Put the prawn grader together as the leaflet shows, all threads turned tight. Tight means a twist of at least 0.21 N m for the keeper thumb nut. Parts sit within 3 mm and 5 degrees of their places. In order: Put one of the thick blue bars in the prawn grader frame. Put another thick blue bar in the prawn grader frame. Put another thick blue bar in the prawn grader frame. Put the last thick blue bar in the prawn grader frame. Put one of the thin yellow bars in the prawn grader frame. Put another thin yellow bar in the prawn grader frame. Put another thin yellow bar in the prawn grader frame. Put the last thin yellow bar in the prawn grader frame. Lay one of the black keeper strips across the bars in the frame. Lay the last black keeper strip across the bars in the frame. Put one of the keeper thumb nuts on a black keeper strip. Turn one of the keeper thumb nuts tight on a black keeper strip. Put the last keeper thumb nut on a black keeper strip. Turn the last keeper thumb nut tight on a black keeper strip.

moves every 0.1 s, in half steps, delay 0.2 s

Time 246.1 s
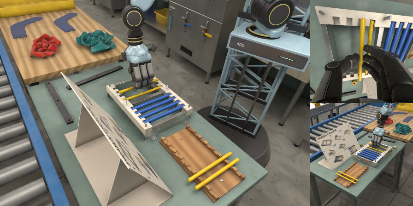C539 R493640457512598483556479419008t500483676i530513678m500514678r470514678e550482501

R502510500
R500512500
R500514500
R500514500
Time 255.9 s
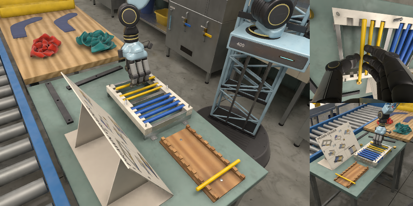C539 R489640463512598484557479421006t500485675i530515678m500514678r470514678e548483504

R500514500
R500514500
R500514500
R500512500
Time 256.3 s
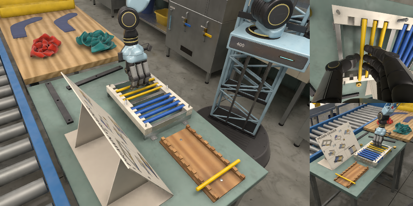C539 R489643463513598484558479422006t500485675i530515678m500514678r470514678e546485504

R500508500
hold
hold
hold
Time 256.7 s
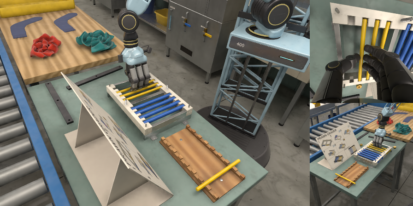C539 R489645463513598484558479421006t500485675i530515678m500514678r470514678e545486504

Rt500508497i500495498m500495498r500495498
Rt500501500i500499500m500499500r500499500
Rt500499500i500501500m500501500r500501500
hold
Rt500500499i500501500m500501500r500501500
Rt500499500i500501500m500502500r500502500
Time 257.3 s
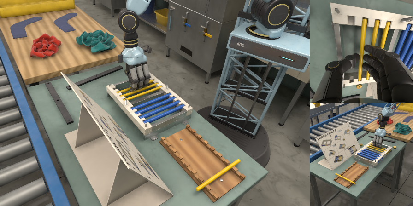C539 R489645463513598484558479421008t500483676i530516678m500515678r470514678e545486504

Rt500499500
Ri500502500r500502500
R502490498r500502500e507494493
R502472498m500502500e515484494
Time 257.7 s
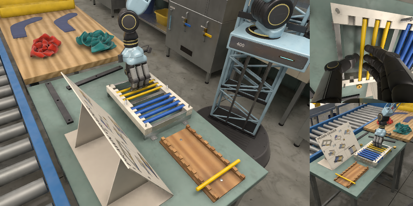C539 R489645463513598484558479421010t500482676i530517678m500516678r470515678e545486504

R510458487i500500499m500501500e525474493
R522454469t500499500i500499500e534468483
R539464444502500502500
R552482424504500501500t500499500
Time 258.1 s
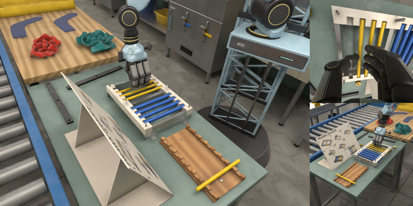C539 R490640462513598484558479421012t500482676i530518678m500517678r470517678e548483503

R561496415504502501500
R563500411504502503500
R563498411504500503500
R563498411504500503500
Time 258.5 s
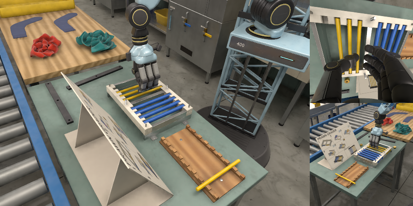C539 R500636447511598486558482421013t500481676i530517678m500517678r470517678e556478494

R563500409504502503500
R565500411504502503500
R563500411504502503500
R561498411504502503500
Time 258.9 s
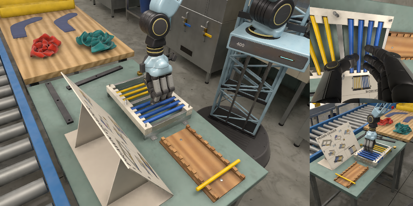C539 R513635428508599489558486420013t500481676i530517678m500517678r470517678e563476480

R563498411503500504500
R565500411503500504500e548504433
R563500413504502503500
R563500409
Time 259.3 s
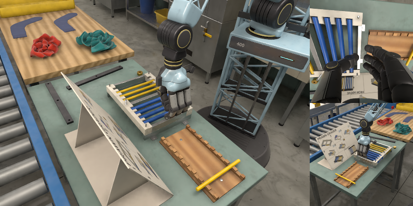C539 R527635409505600492557491419013t500481676i530517678m500517678r470517678e572475467

R561500411502500502500
R561500413
R563500411500500502500
R563500413
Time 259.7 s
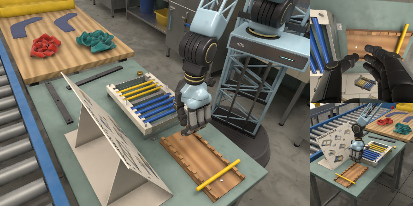C539 R540635390504600495557494418013t500481676i530517678m500517678r470517678e582477453

R561500413
R559504413
R553520426
R539538446
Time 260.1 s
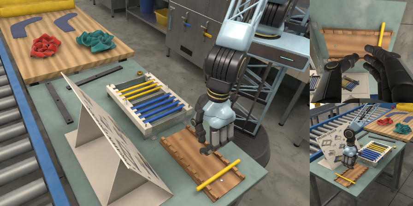C539 R553635371503600496557495418013t500481676i530517678m500517678r470517678e589481442

R524548469
R510546485
R501532496
R498514502
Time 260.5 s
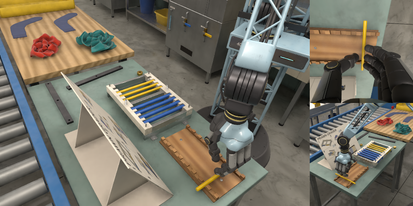C539 R562642359503600496557495418013t500481676i530517678m500517678r470517678e593488433

R498502502
hold
hold
R506514497
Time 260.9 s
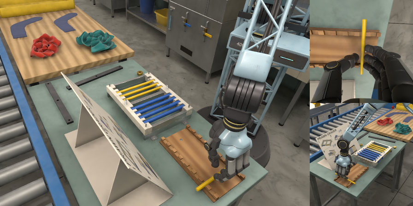C539 R562647358503600496557495418013t500481676i530517678m500517678r470517678e591490431

R509528495
R507532495500498498500
R502526498e498516486
R498514500500500500500e505510489
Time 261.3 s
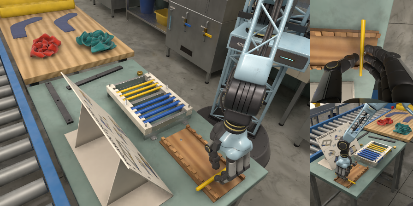C539 R563650358503600496557495418013t500481676i530517678m500517678r470517678e591492429

hold
hold
hold
Rt500502500i500499500m500499500r500499500
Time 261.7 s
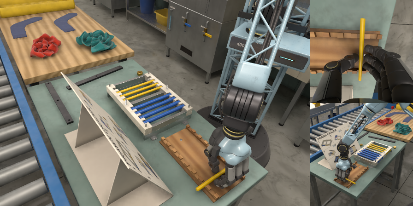C539 R564653357503600496557495418013t500481676i530517678m500517678r470517678e591495427

Rt500505500i500495500m500496500r500495500
hold
Rt500499500i500495500m500496500r500495500
Rt500502499i500499500m500501500r500499500
Rt500506498i500498499m500499500r500498499
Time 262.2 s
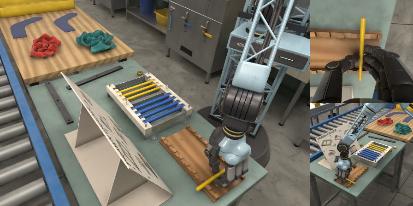C539 R564653357503600496557495418009t500483676i530515678m500515678r470515678e591494427

Rt500511496i500497498m500497498r500497498
Rt500512496i500495498r500495498
R502498500t500510496m500496498
R502484500t500510496r500494498
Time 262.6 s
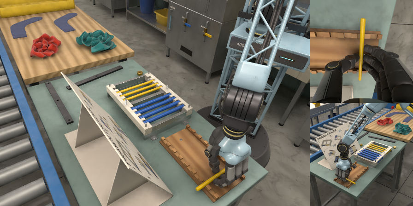C539 R564653357503600496557495418008t500483676i530514678m500515678r470514678e591494427

R500464500
R500442500i500494498
R497428504
R485424522
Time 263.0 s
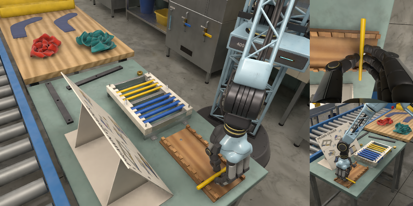C539 R564650357503600496557495418007t500484676i530514678m500515677r470514678e592492429

R468430547
R449456569
R439484585
R435500591502500500500
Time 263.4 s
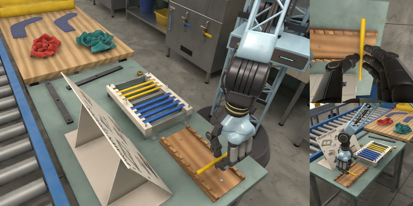C539 R560634362503600495557495418007t500484676i530514678m500515677r470514678e593482438

R435502591504500501500
R435500591
R435502591504500501500
R433500592504500503500e480488533
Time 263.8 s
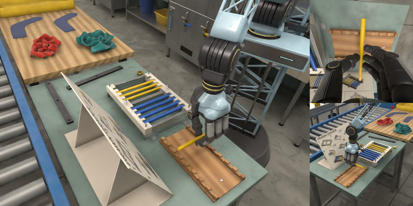C539 R547632381503600496557495418007t500484676i530514678m500515677r470514678e587477449

R435500589504500503500e482490531
R437500587504500503500
R435502591
R435500591504500503500
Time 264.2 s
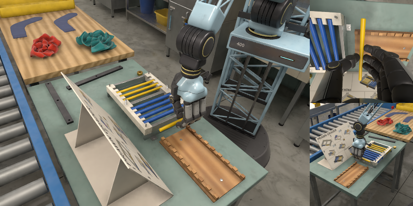C539 R533633400501600499557498418007t500484676i530514678m500515677r470514678e581475457

R435500591504500503500
R437500589504500503500
R435500591504500503500
R435500591504500503500
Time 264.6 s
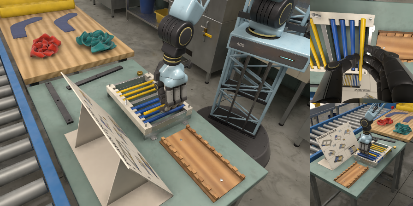C539 R519633420499600501558501418007t500484676i530514678m500515677r470514678e576474466

R435500589
R435502589504502501500
R435502591504502503500e474506530
R437500589e474506532
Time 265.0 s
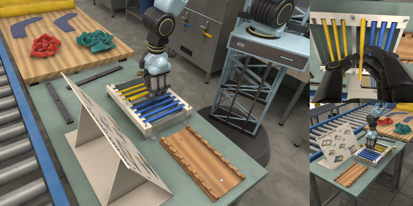C539 R505633440498600503558504418007t500484676i530514678m500515677r470514678e569474475

R441500587502500502500e473508536
R446506576e470512532
R456514560e469516526
R475526538e473518512
